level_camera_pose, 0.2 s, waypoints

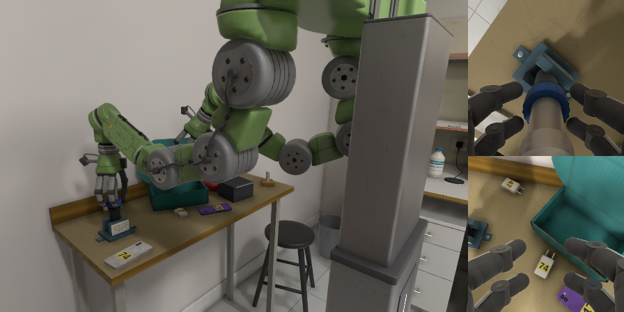R -174 249 1006, -52 82 26, 45 0 89, 34, tips 18 -25 147, 18 25 146, -18 25 146, -18 -25 146. L -374 370 861, -1 100 0, 3 0 100, 42, tips 18 29 147, 18 -29 147, -18 -29 146, -18 29 147. Base. Camera 492, 0 25 97, 100 -2 0
R457562501448582526545500589034t500500500i500500500m500500500r500500500 L407593465499600500503500600042t500500500i500500500m500500500r500500500 B500500500

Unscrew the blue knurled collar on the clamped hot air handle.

R457562501449582526545500589035 L407593465500600500503500600038t500497500i500503500m500503500r500497500
